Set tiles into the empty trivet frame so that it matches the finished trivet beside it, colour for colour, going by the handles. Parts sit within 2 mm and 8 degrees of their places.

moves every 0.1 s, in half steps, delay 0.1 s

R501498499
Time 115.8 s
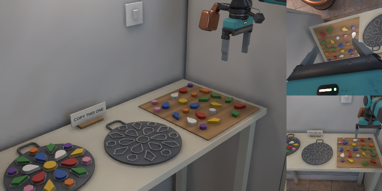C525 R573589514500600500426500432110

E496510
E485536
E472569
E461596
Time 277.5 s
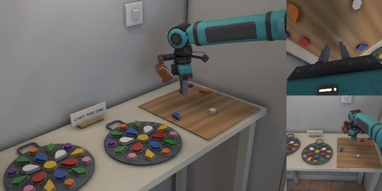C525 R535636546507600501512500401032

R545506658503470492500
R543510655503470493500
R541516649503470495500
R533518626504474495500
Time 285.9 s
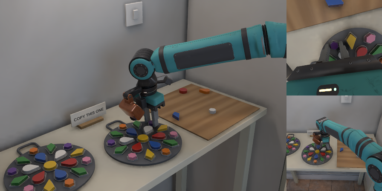C525 R501646501510599510568500426030

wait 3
R501486499
R501472499
R500450494
R497432489499500501500
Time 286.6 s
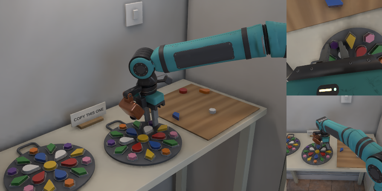C525 R501645500510599510568500426029

R487420469497500503500
R480416448495500506540
R470416426493500507540
R464416412492500509540
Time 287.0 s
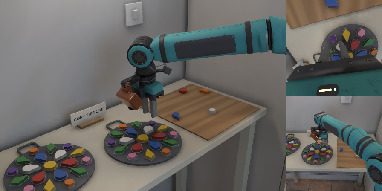C525 R499634496509599508568500426042

R461416404492500509540
R459416403491500510528
R462414408492500509500
R467418421492500509500
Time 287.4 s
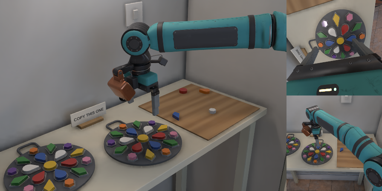C525 R493621482504600504568500426110

R476430443
R484446464496500504500
R495466482
hold
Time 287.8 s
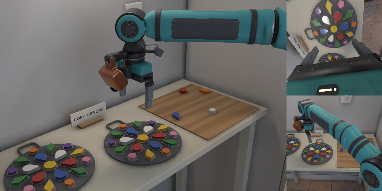C525 R488609471501600501568500426110

hold
hold
hold
hold
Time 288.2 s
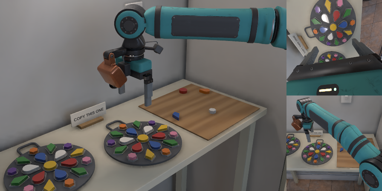C525 R488607470500600501568500426110

hold
hold
hold
hold
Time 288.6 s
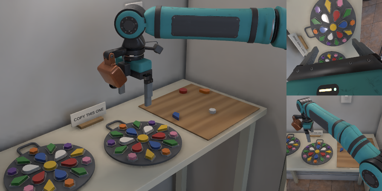C525 R488607470500600501568500426110

hold
hold
hold
hold
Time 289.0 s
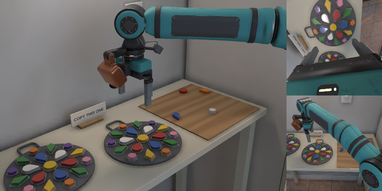C525 R488607470500600501568500426110

done
